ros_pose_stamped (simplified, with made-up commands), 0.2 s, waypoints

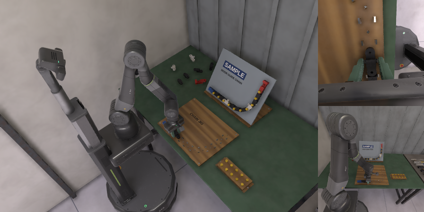R 264 -232 32, 0 0 -100, -100 1 0, 34. Base. Camera -204 -1047 1393, 29 59 -76, 80 -59 -15
pose: {position: {x: 0.2640, y: -0.2319, z: 0.0321}, orientation: {x: -0.704, y: 0.710, z: 0.000, w: 0.001}}
gripper: {position: 0.0339}
base: {forward: 0.0000, left: 0.0000, turn_left: 0.000}

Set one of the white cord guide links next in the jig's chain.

pose: {position: {x: 0.2645, y: -0.2317, z: 0.0406}, orientation: {x: -0.704, y: 0.710, z: -0.001, w: 0.001}}
